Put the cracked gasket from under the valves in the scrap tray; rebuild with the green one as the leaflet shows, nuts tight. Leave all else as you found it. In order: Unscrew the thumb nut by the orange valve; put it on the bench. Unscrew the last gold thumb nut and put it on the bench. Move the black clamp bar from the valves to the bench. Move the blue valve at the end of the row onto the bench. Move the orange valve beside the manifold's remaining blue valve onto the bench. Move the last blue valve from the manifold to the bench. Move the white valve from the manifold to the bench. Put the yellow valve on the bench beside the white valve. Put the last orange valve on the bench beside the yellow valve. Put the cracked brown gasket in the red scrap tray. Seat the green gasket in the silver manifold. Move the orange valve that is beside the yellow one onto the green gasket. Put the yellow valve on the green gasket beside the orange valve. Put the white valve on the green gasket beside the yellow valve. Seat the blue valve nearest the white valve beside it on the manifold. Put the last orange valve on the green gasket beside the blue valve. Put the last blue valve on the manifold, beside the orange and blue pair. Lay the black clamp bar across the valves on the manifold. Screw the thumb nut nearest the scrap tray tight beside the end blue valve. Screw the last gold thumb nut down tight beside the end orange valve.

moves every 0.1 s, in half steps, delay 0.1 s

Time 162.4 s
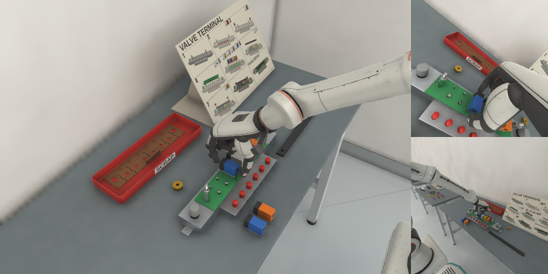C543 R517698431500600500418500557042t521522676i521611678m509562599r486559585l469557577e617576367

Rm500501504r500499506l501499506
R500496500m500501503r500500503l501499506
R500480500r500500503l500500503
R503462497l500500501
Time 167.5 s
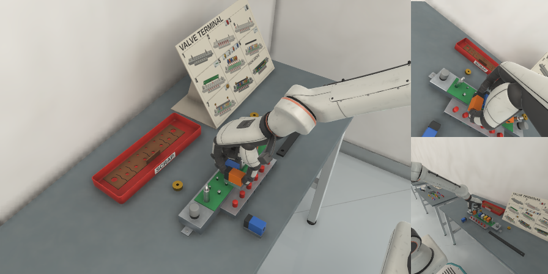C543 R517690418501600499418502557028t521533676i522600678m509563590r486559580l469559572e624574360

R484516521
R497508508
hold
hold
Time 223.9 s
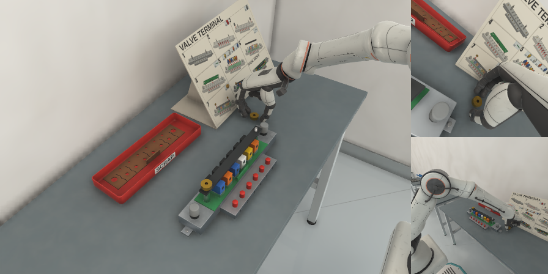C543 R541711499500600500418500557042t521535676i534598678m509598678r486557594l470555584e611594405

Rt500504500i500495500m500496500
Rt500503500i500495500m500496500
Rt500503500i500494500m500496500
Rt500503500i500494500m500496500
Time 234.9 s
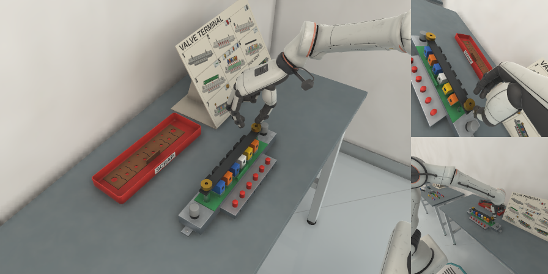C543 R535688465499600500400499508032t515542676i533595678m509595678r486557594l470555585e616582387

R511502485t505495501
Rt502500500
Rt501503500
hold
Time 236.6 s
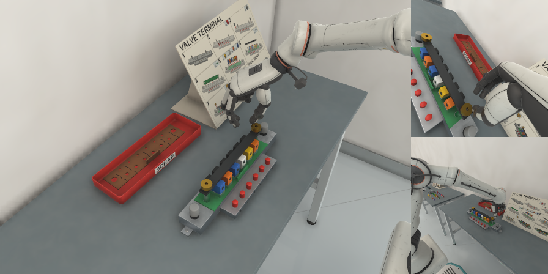C543 R531688467499600500400499508027t517547675i533595678m509595678r486557594l470555585e615583389

R530504467t507488503
Rt506495501
Rt502501500
hold
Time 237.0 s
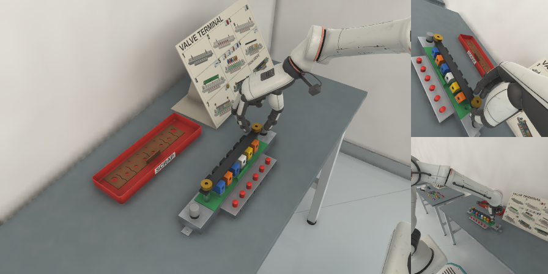C543 R537689462499600500400499508039t521535677i533595678m509595678r486557594l470555585e619580384

Rt500505500i500497500m500497500
Rt500506500i500495500m500494500
Rt500505500i500494500
Rt500505500i500494500m500494500
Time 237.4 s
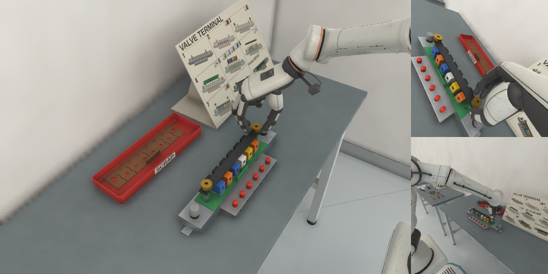C543 R537689462500600500400500508031t522540677i533592678m509592678r486557594l470555585e618580384

Rt500505500i500494500m500494500
Rt499505500i500494500m500494500
Rt500506498i500497499m500497498r500500499l500500499
Rt501517495i499492497m499492496r500500496l500500497
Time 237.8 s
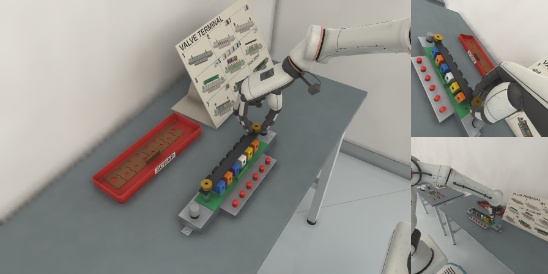C543 R537689462500600500400500508022t522543677i534586679m509587679r486557594l470555585e618580384

Rt503528490i498487495m499487493l501500496
Rt503531489i497486495m499485493r500500496l501501496
R501496499500504500500t503531489i497485495m499484493r500500496l501501496
R501496499500520500500r500500496l501501496
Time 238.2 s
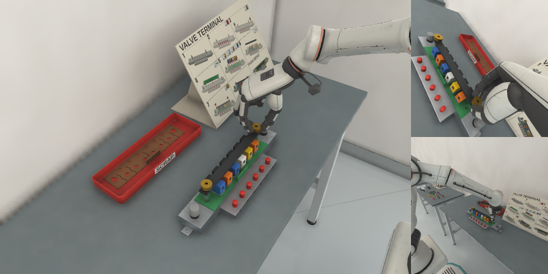C543 R538689462500600500400500508018t521546676i534585678m509586678r486557589l470556581e618580384

R501496499500540500500r500501496
R501496499500552500500t505530489r500501496l500501497
R501496499503556500500
R501496499503550500500r499501496l500501497
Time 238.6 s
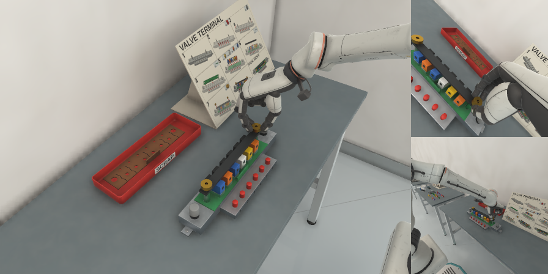C543 R537689461500600499407500537018t519546676i534584678m508586678r486558584l470557576e620578379

R501496499501544499500
R501496499501538499500t508530489r499501497l500501497
R501496499501534499500
R503496500501532499500t511530490r500502498l500501498
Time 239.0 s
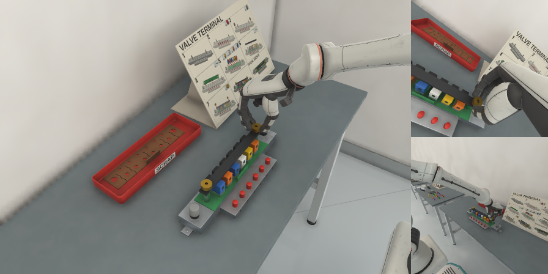C543 R537689461500600499423500564018t516546676i534584678m508587678r486558581l469559573e622576372

R503498500500530500500
R503498500500528500500t513531489r500502499
R503498500500530500500
R503498500501532499500
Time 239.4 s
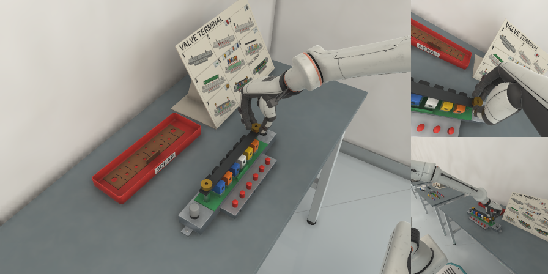C543 R537689461499600500438500579019t515546676i534584678m509588678r486560579l469559572e622576370

R503498500501534499500t515531489m499481492
R503498500499540499500
R504498499499548499500
R506498500499560499500
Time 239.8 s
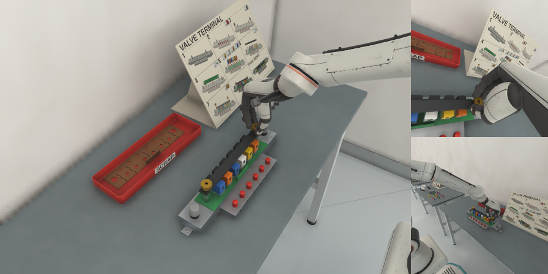C543 R537689461499600499461500592017t522547676i534582677m509589679r486561579l469559572e621576369

R506500500501570499500t508529490i497490496m499478491
R506500500500582497500
R503500500499592499500
R507502499497600497500t503526490i497488496m499476489
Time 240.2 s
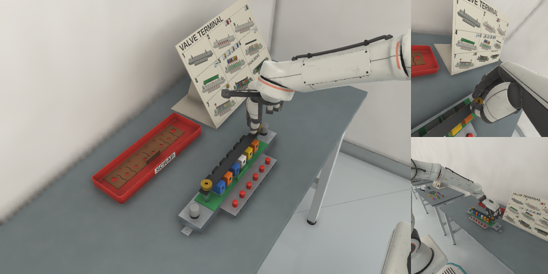C543 R536689462498600500514500599013t527551676i533580677m509590680r486561579l469559572e614578371

R511502498497602497500i498491497m498474488
R512506492496602496500t494518493i499493498m499479491
R509512489494600497500
R505514490494592497500t493521491i499493497m500484493
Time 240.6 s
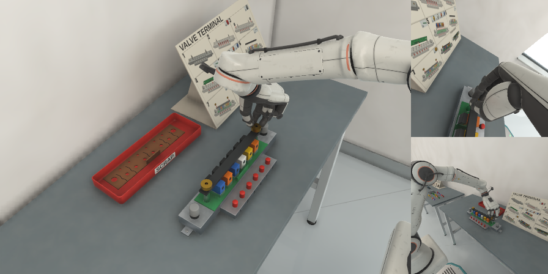C543 R536687463498600502578500563002t530557674i532575675m509586678r486561579l469559572e598586380

R503516489493578498500t496524490m498482493
R503516486493550498500t498521492i499495498
R504516483493522498500t499517494i499498500m498482494r500501500l501500501
Rt500512496i500501501m499485495r500500501l501500502
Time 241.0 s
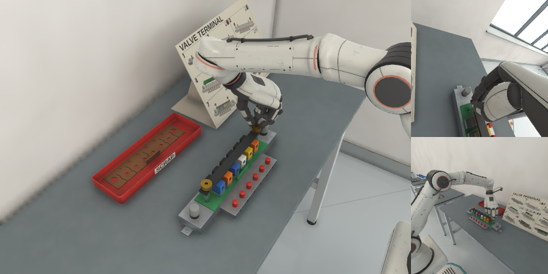C543 R537687464500600503598500521003t524556675i532572674m510588679r486561579l469559572e587597390

R502518482t499507497i500504501m499487496r500499503l501499503
Rt499503499i501505502m499490497
Rt499502500i500502501m499495499r499500500l500499500
Rt500501500i500500501m499500500r500501498l500501498
R502518482t500499500i500501500m500501500
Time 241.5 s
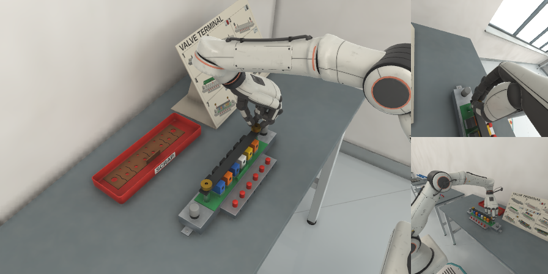C543 R537687464500600503598499521004t524555675i532571675m510588679r486560582l469558574e586598391

Rt500498500i500502500m500501500
Rt499497500i500503500m500501500
Rt499495500i500505500m500503499r500500499
Rt498486502i501519503m499508499r500498505l501497504
Rt497476502i502528503m499514498l500498504
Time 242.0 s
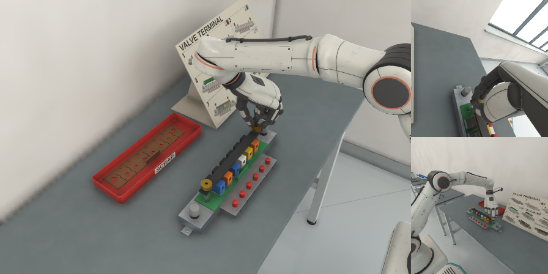C543 R537687464500600503598500520007t524554674i533573674m510592679r486560580l469559572e586598391

Rt497469501i502534504m499516499r500496507l501497508
Rt499479500i498538501m499515499r500499508l501499505
Rt500485500i498523500m500514500l501500503
Rt500488501i499514501m500515501r499501505l500500502
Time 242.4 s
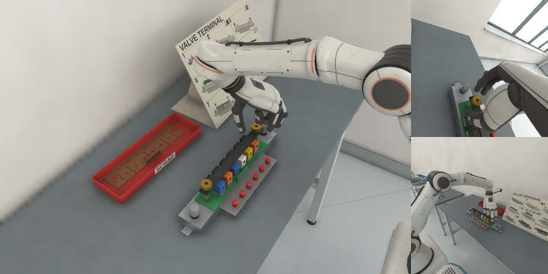C543 R537689461500600501598500520064t521523676i534609677m509609677r486557588l469556580e586598390

Rt500485500i501509501m500516500l500500502
Rt500483500i501511501m500517500r500500502l500500502
R501498499t500483500i501515500m500517500l501500502
Rt500483500i500516500m500517500
